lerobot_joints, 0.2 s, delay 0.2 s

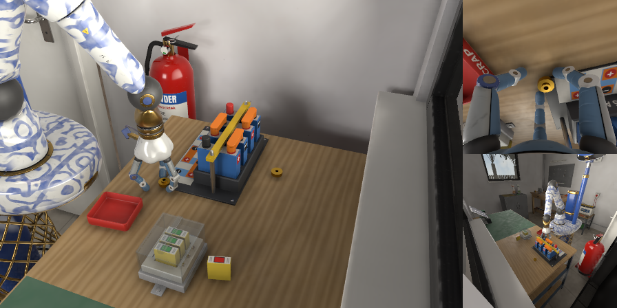R joints 12 25 29 130 -25 29 -7, 399 82 16, 1 0 -100, 72 69 1, 50, tips 0 -33 147, 28 16 147, -28 16 146. Torso joints 482. Base. Camera 825 -585 692, -26 75 -61, 94 33 0
{"j1.pos": 11.8, "j2.pos": 25.5, "j3.pos": 28.7, "j4.pos": 129.9, "j5.pos": -25.3, "j6.pos": 29.0, "j7.pos": -7.1, "grip.pos": 35, "thumb_x.pos": 0.0, "thumb_y.pos": -33.1, "thumb_z.pos": 146.8, "index_x.pos": 28.5, "index_y.pos": 16.3, "index_z.pos": 146.6, "middle_x.pos": -28.2, "middle_y.pos": 16.3, "middle_z.pos": 146.2, "t1.pos": 481.8, "forward.pos": 0.0, "left.pos": 0.0, "turn_left.pos": 0.0}

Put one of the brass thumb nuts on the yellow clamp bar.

{"j1.pos": 11.8, "j2.pos": 25.5, "j3.pos": 28.7, "j4.pos": 129.9, "j5.pos": -25.4, "j6.pos": 29.0, "j7.pos": -7.1, "grip.pos": 23, "thumb_x.pos": 0.0, "thumb_y.pos": -24.9, "thumb_z.pos": 146.3, "index_x.pos": 20.7, "index_y.pos": 12.2, "index_z.pos": 145.7, "middle_x.pos": -21.0, "middle_y.pos": 12.4, "middle_z.pos": 146.0, "t1.pos": 481.8, "forward.pos": 0.0, "left.pos": 0.1, "turn_left.pos": 0.0}
